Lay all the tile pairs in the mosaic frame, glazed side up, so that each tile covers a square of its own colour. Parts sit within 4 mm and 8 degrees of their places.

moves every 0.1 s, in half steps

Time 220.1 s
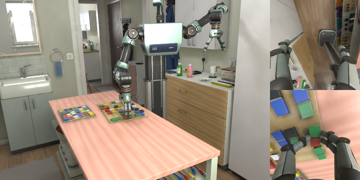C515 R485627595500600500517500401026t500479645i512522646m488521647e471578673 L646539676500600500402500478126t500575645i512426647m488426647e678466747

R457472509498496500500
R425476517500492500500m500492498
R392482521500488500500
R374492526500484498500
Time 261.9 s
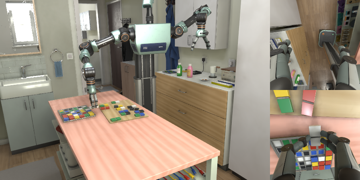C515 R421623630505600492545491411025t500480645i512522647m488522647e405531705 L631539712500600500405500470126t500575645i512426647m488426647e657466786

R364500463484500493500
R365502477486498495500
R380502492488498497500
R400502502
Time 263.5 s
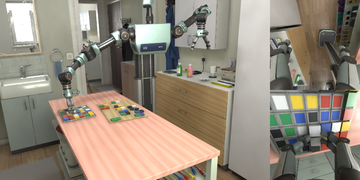C515 R386629624510598481545479413025t500480645i512522647m488522647e409540702 L631539712500600500405500470126t500575645i512426647m488426647e657466786

hold
R500498502
hold
hold
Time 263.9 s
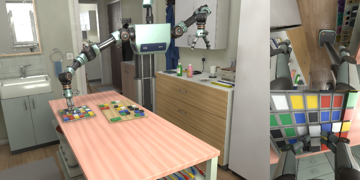C515 R386629624510598481545479413025t500480645i512522647m488522647e409540702 L631539712500600500405500470126t500575645i512426647m488426647e657466786

Rt500507498i500494498m500494498
R500498502t500502499i500498499m500498499
R500494502t500499500i500501500m500501500
R502490502t500498500i500502500m500502500
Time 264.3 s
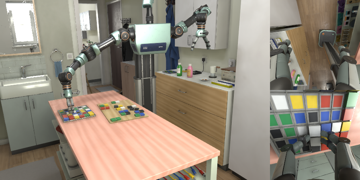C515 R385629624510598481545479413028t500478646i512523647m488523647e409540702 L631539712500600500405500470126t500575645i512426647m488426647e657466786

R502480502t500497500i500504500m500504500
R508474504t500496500i500505500m500505500
R530470506502504502500t500491500i500508500m500508500
R561472512508508503500i500506500m500506500
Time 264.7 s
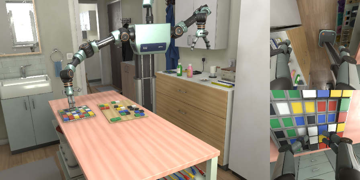C515 R389624625508598482543480412040t500472646i512529647m488529647e406533704 L631539712500600500405500470126t500575645i512426647m488426647e657466786

R597480520516512505500
R624490528524514508500
R636496537523516510500
R638500543519520509500
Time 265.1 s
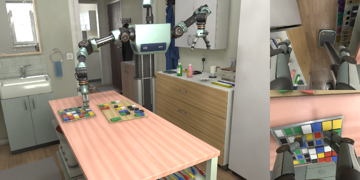C515 R415622631501600496534496406046t500468646i512531647m488531647e404528704 L631539712500600500405500470126t500575645i512426647m488426647e656465786

R631506550512520505500
R623510554504518500500
R603512551500516498500
R581512543500512498500
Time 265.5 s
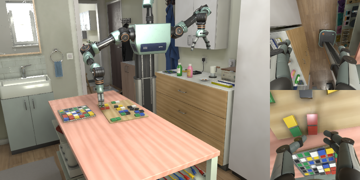C515 R438625641500600499523499403046t500468646i512531647m488531647e406538709 L631539712500600500405500470126t500575645i512426647m488426647e657466786

R546510527500506500500
R519506511
hold
hold
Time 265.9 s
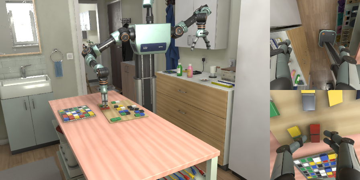C515 R443626643500600499521500402046t500468646i512531647m488531647e408543711 L631539712500600500405500470126t500575645i512426647m488426647e657465786

R500498502
hold
R500500502500502500500t500504500i500495500m500496500
R500510502t500505500m500495500
R500518502500502498500t500505500i500495500m500495500
